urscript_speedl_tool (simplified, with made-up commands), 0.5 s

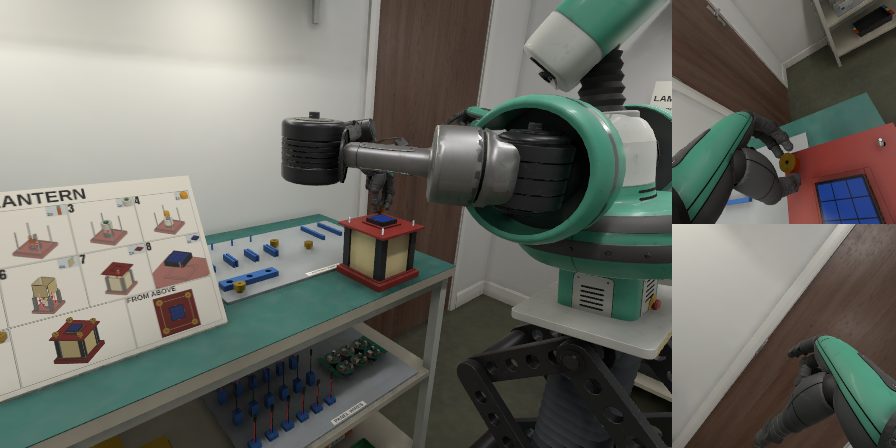R 400 86 1273, -40 76 51, -47 -65 60, 72, tips 16 -12 123, 15 106 123, 6 44 74, -10 40 66, -21 39 59. L 126 256 973, 1 100 -1, -55 -1 -83, 28, tips 16 -24 124, 24 -68 125, 5 -67 125, -10 -42 58, -22 -41 53. Base. Camera 416, 1 30 95, 100 -4 0

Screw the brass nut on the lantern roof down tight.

right: speedl(in_tool([0.000, 0.000, 0.000, 0.00, 0.00, 0.00]), a=5)
right: rq_move(65)
right: set_thumb([0.000, 0.000, 0.000])
right: set_index([0.000, 0.000, 0.000])
right: set_middle([0.000, 0.000, 0.000])
right: set_ring([0.000, 0.000, 0.000])
right: set_little([0.000, 0.000, 0.000])
left: speedl(in_tool([0.002, 0.001, 0.002, -0.01, 0.00, -1.80]), a=5)
left: rq_move(179)
left: set_thumb([-0.002, -0.001, 0.000])
left: set_index([0.000, 0.000, 0.000])
left: set_middle([0.002, -0.001, 0.000])
left: set_ring([0.000, 0.002, 0.010])
left: set_little([0.000, 0.002, 0.007])
set_base([0.000, 0.000, 0.000])
